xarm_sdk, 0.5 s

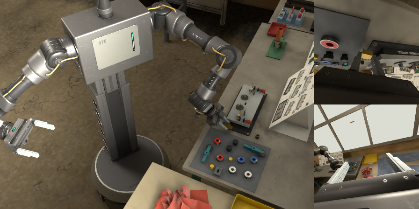R 454 -440 463, 70 71 -7, 71 -70 -5, 110. L 472 389 42, 36 51 -78, -61 76 22, 29. Camera 1327 -417 1435, -61 30 -73, 49 87 -5
right.set_servo_cartesian([453.9, -439.9, 462.9, -145.8, -85.1, 11.0])
right.set_gripper_position(850)
left.set_servo_cartesian([472.1, 389.0, 42.5, 164.3, 35.5, -150.7])
left.set_gripper_position(225)

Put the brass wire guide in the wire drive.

right.set_servo_cartesian([453.1, -440.1, 463.0, -145.8, -85.2, 11.1])
left.set_servo_cartesian([459.0, 420.2, 120.0, 194.8, 38.4, -106.9])
left.set_gripper_position(0)
